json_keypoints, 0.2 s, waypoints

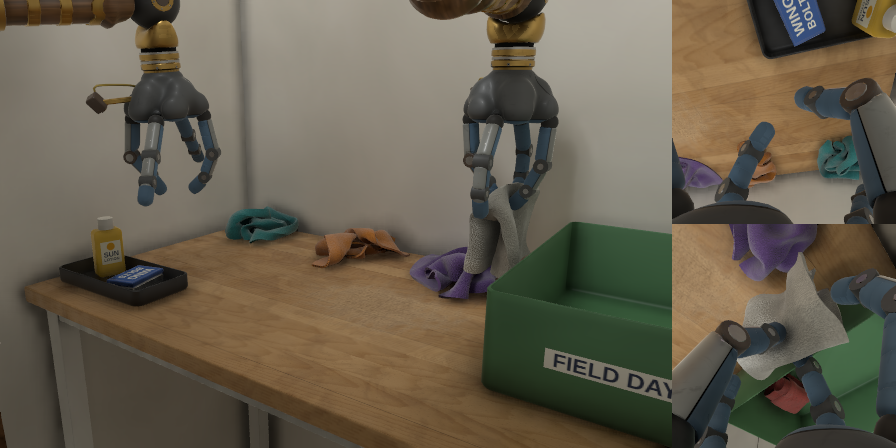R 652 -267 175, 1 0 -100, -6 -100 0, 9, tips 0 -11 179, 70 0 179, 0 18 182, -90 0 179. L 468 220 176, 8 0 -100, -50 87 -4, 36, tips 0 28 179, 146 0 158, 0 -28 179, -145 0 158. Base. Camera -181 -481 339, 83 50 -25, 52 -86 0
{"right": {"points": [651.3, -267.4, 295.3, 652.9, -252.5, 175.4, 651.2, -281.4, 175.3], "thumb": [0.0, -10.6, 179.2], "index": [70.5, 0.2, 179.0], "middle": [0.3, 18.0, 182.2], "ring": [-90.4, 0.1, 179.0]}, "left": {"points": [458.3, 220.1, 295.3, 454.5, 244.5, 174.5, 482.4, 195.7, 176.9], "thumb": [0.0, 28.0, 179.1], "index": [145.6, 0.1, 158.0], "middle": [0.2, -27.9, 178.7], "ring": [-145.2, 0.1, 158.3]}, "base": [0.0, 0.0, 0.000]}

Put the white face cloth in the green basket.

{"right": {"points": [658.4, -292.4, 292.8, 660.1, -282.2, 172.8, 659.0, -302.2, 172.8], "thumb": [0.0, -7.2, 177.5], "index": [70.0, 0.2, 178.9], "middle": [-0.1, 10.3, 178.4], "ring": [-90.6, 0.1, 179.1]}, "left": {"points": [458.2, 220.2, 295.3, 454.4, 244.5, 174.5, 482.4, 195.6, 176.9], "thumb": [0.0, 27.8, 179.0], "index": [145.9, 0.1, 157.7], "middle": [0.2, -28.2, 178.8], "ring": [-145.7, 0.1, 158.1]}, "base": [0.0, 0.2, 0.000]}
